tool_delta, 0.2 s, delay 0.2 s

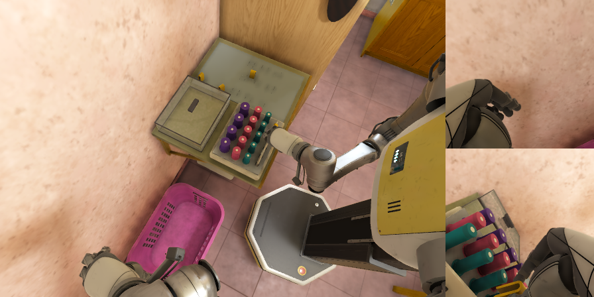R 201 801 368, -2 83 56, -85 -31 43, 5, tips 16 35 134, 17 64 135, 7 48 68, -11 46 60. L -179 570 -40, 0 100 0, 94 0 -35, 104, tips 9 10 133, 25 -112 135, 6 -113 135, -11 -113 131. Base. Camera 950, 3 93 37, 100 -3 0

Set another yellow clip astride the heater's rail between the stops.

R506496508501500499495t501512496i502490497m500500500r500500500 L500500500500500500500 B500500500
